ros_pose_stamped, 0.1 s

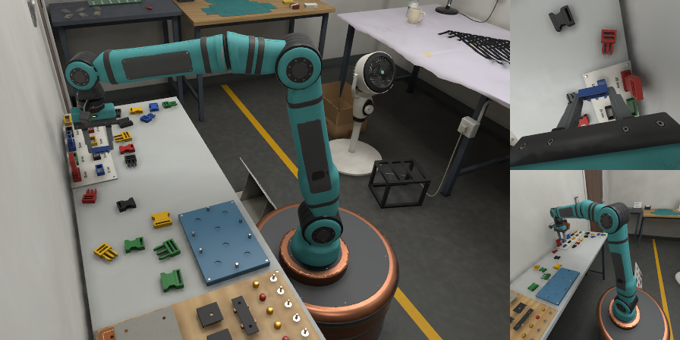R 553 -480 957, 5 6 -100, 88 -47 2, 46. Base. Camera 1007 482 1632, -61 -51 -60, -66 75 4
pose: {position: {x: 0.5527, y: -0.4797, z: 0.9574}, orientation: {x: -0.855, y: -0.517, z: -0.037, w: 0.013}}
gripper: {position: 0.0465}
base: {forward: 0.0000, left: 0.0000, turn_left: 0.000}

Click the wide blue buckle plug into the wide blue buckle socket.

pose: {position: {x: 0.5410, y: -0.5410, z: 0.9611}, orientation: {x: -0.940, y: -0.306, z: -0.143, w: 0.041}}
gripper: {position: 0.0364}
base: {forward: 0.0000, left: -0.0001, turn_left: 0.000}
